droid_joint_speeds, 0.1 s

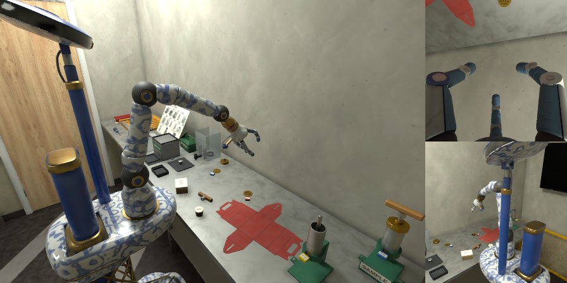R joints 7 9 -6 108 2 23 -62, 598 -124 307, 62 -15 -77, 56 77 31, 81, tips 0 -49 146, 42 24 147, -42 24 147. Torso joints 577. Base. Camera -139 -848 789, 52 75 -40, 81 -58 -2

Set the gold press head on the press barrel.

[-0.01, -0.01, 0.00, 0.01, -0.02, 0.00, 0.02, 0.43, 0.000, 0.000, 0.000, 0.000, 0.000, 0.000, 0.000, 0.000, 0.000, 0.000, 0.000, 0.234, 0.00]
